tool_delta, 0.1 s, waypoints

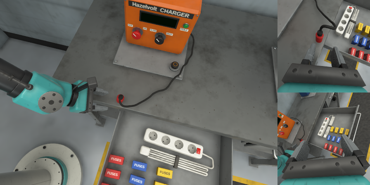R -98 337 -138, 77 54 34, 24 24 -94, 94. L -106 525 187, 74 66 9, 3 11 -99, 46. Camera 1451, 4 92 39, 100 -4 0

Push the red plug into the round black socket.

R500500500 L496484509504499498500
